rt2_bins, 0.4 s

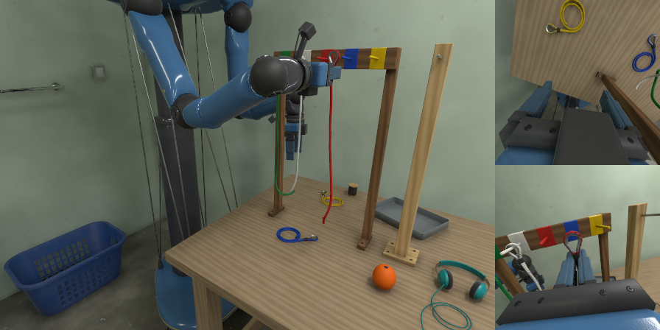R 626 -61 515, 15 99 0, 99 -15 0, 10. L 394 172 203, 4 0 -100, 24 -97 1, 94. Base. Camera 928 -754 547, -60 72 -35, 77 64 -1

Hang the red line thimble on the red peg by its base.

0 90 134 128 128 128 128 255 128 128 128 128 128 128 0 128 128 128
